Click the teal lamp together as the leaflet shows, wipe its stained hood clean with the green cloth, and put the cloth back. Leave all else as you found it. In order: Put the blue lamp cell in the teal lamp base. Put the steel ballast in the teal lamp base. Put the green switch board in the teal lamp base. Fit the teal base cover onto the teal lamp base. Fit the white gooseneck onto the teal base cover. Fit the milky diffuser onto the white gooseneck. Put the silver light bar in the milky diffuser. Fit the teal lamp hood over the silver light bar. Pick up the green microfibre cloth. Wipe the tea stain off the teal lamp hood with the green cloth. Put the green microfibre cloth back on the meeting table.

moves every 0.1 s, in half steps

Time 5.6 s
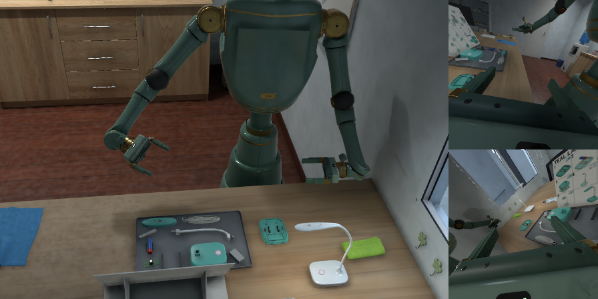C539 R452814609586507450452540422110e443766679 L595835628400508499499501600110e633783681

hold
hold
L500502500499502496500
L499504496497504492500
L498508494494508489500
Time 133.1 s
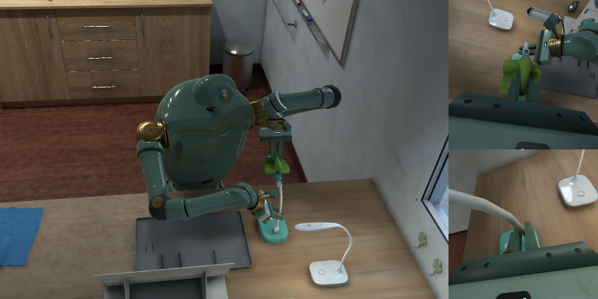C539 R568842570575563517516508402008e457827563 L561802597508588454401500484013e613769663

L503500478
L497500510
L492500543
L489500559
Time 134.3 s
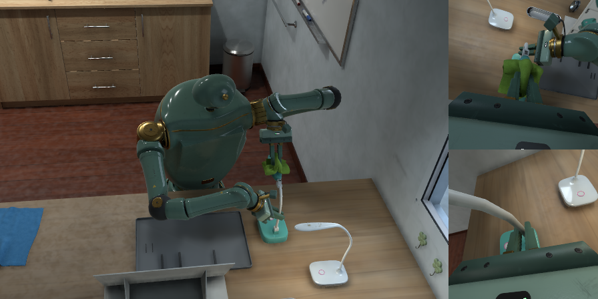C539 R568842571575564517516508402008e457827563 L560802599508588453401501484013e614769663

L489502553
L497502510
L506500464
L511502441
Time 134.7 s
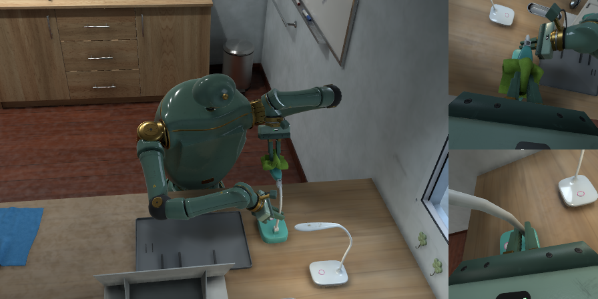C539 R568842570575563517516508402008e457827563 L560802601508589454401501484013e614769664

L511502447
L501500491
L493502534
L488502557
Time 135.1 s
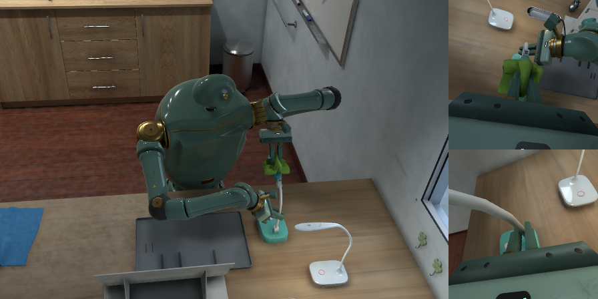C539 R568842571575564517516508402008e457827563 L560802599508588453401501484013e614769663

L488500557
L494500536
L498502511
hold
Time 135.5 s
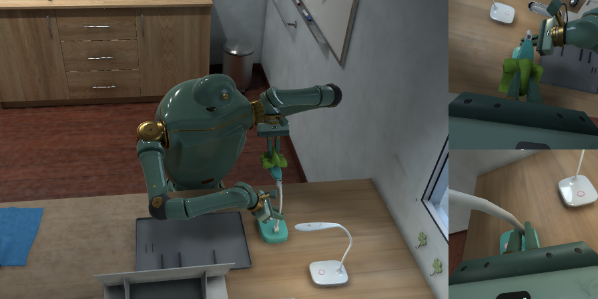C539 R568842571575564517516508402008e457827563 L559802606508588453401501484013e615769667

hold
L501474510
L510450516
L536450511
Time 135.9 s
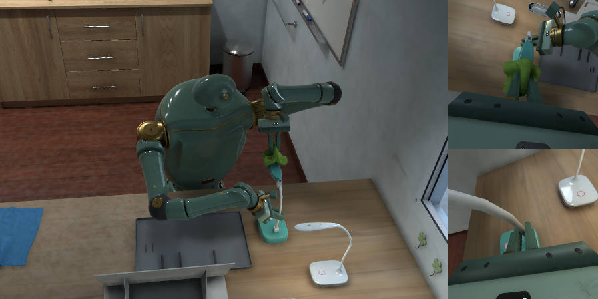C539 R568842570575563517516508402008e457827563 L560797608508588454401500484013e615768669

L563462503
L582468499
L589468499499498498500
L589470499
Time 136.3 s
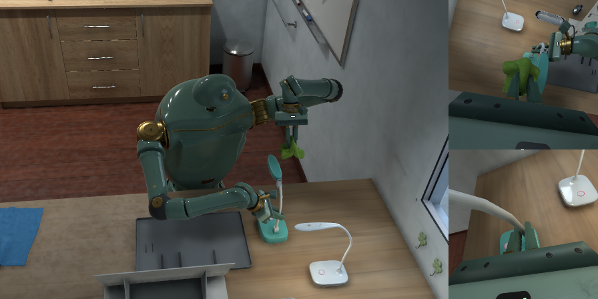C539 R568842570575564517516508402008e457827563 L576790608507588454401500485013e618771679

L584474498e512520528
L552484499e508516510
hold
L500498500
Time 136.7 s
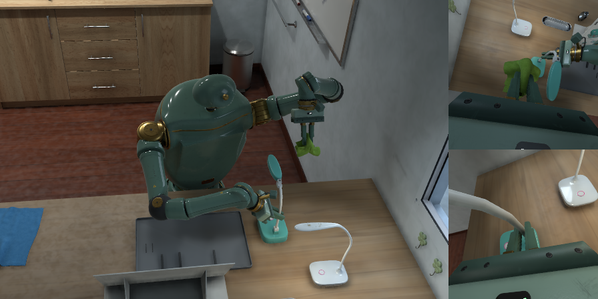C539 R568842570575564517516508402008e457828563 L588786608507588454401500484013e620774683

hold
hold
hold
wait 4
R498498501500500500532 L513516489
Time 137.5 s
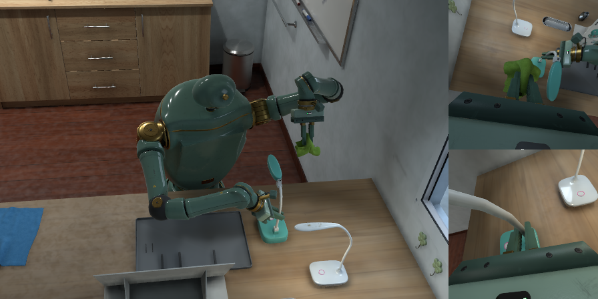C539 R568842570575564517516508402008e457827563 L588786608508588454401500484013e620774683

R496496499 L529534475
R487488498 L547552464
R475478496 L556562459500498500500
R461464491 L561566455
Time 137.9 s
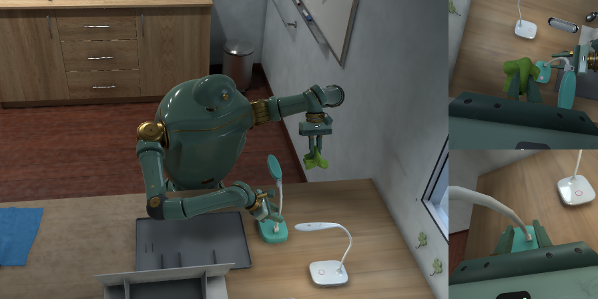C539 R565840570575564517515508402040e454826562 L597797600508589454401500484013e623781682

R447452489 L562568453497498499500
R441450489 L562572453497498499500
R443450488 L560570453
R452458489 L562570453497498499500
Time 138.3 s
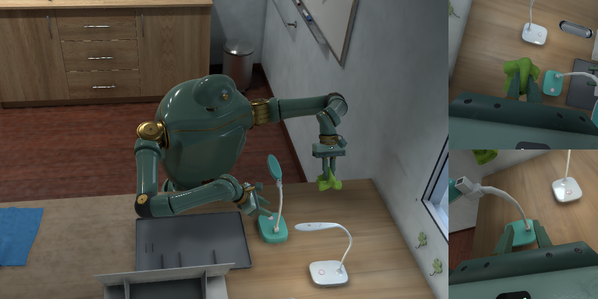C539 R553830567576563517515508401040e444821559 L611813590508588454402500482013e625789680

R464468494 L562570453
R480482497 L560570453
L560570453498498501500
L560570453
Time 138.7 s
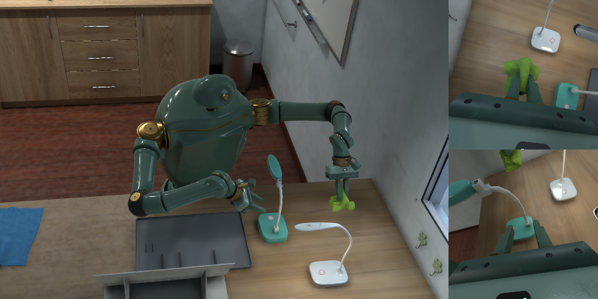C539 R548825566575563517515508402040e440819559 L624829579509588454402500481013e626795674

L562572453499496498500e496524465
L560572453e494524458
L558570454497498499500e492528458
L558572454
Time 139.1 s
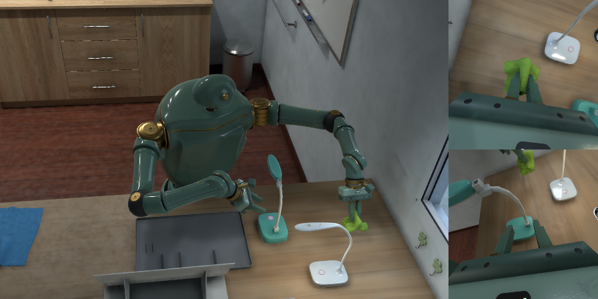C539 R548825566575564517515508402040e440819559 L638846569510588454402500480013e624801665

L555570457497498499500
L545560465
L532548476
L517548488
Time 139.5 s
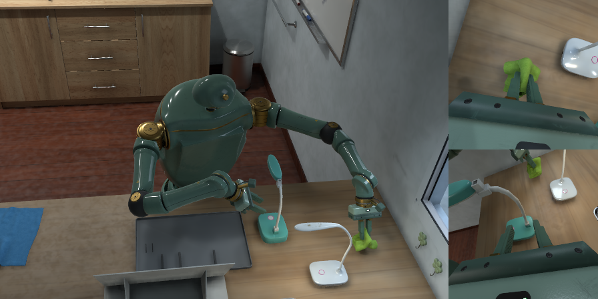C539 R548825566575564517515508402040e440819559 L648860561510588454402500479013e621808655

L504552494
L499550498500498500500
L498542501
L498522501
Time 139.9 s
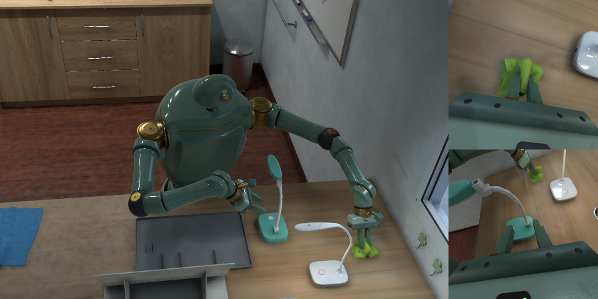C539 R548825566575564517515508402040e440819559 L649871560511588454402501478013e619813653

L499506503
hold
hold
L498504501
hold
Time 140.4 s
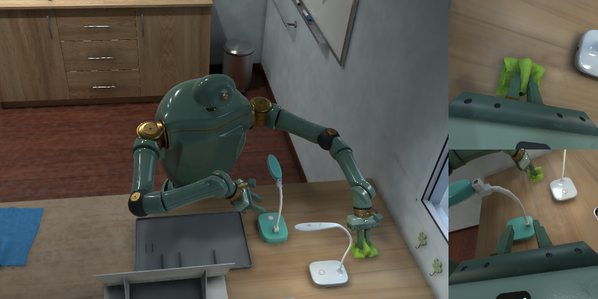C539 R548825566575563517516508402040e440819559 L649871561511588453402501478013e620814654

L498504501500500500522
L500506500
L500504500500500500527
L498500501
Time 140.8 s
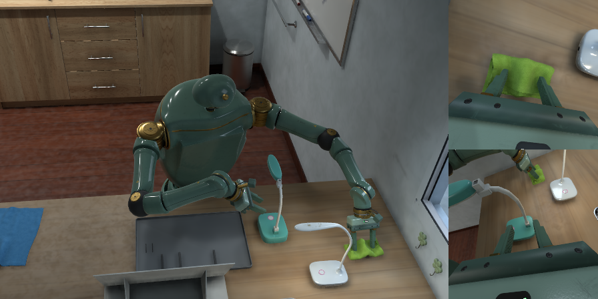C539 R548825566575564517516508402040e440819559 L649872560511587453402501478061e620814654

L498498501501500502517
hold
L500496500
L500492500
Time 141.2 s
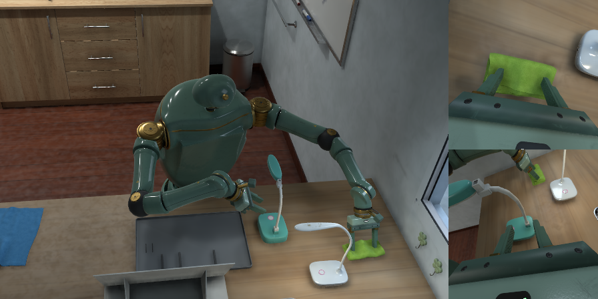C539 R548825566575564517515508402040e440819559 L649871560511588453402500478078e619814654

L498484501
L499464503
L499442504
L498428511
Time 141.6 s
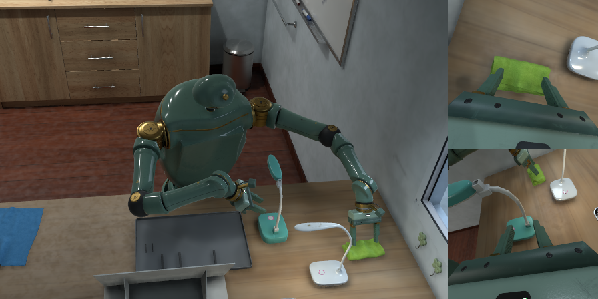C539 R548825566575564517516508402040e440819559 L648862561511588453402500478079e620810655

L496418518
L495414523
L495424521
L496458512
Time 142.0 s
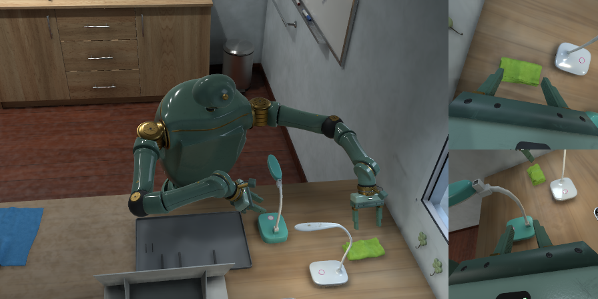C539 R548825566575563517516508402040e440819559 L647845565511588453402500478079e622802660

hold
L500500500
hold
L498498501499500498500
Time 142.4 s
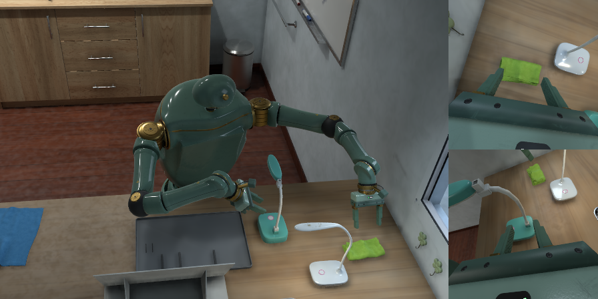C539 R548825566575564517516508402040e440819559 L647845565510588453402500478079e622802660

hold
L501498502
L501498502
hold
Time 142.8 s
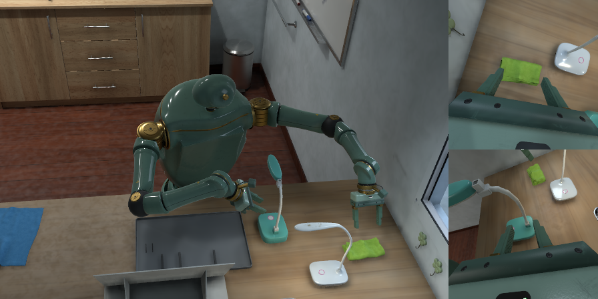C539 R548825566575564517516508402040e440819559 L648845565511588453402501478079e622802660

hold
hold
hold
hold
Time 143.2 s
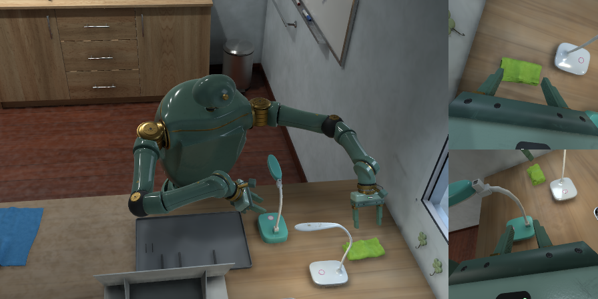C539 R548825566575564517516508402040e440819559 L648845565511588453402501478079e622802660

hold
hold
hold
hold
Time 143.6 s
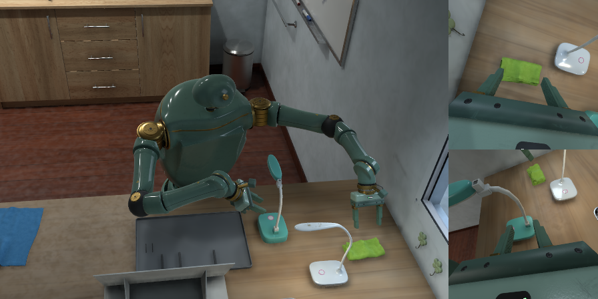C539 R548825566575564517516508402040e440819559 L648845565511588453402501478079e622802660

done
